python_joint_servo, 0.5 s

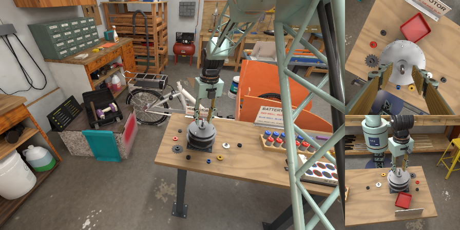R joints -24 37 96 0 48 -7, 761 326 182, -1 -1 -100, 52 -85 0, 58. Torso joints 148. Base. Camera 61 241 732, 74 29 -60, 36 -93 0
arm.servo_j([-0.421, 0.647, 1.672, -0.005, 0.830, -0.126])
arm.gripper.move(0.058)
torso.move(0.148)
base.move(0.000, 0.000, 0.000)

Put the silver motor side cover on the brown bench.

arm.servo_j([-0.419, 0.678, 1.704, 0.000, 0.757, -0.130])
arm.gripper.move(0.018)
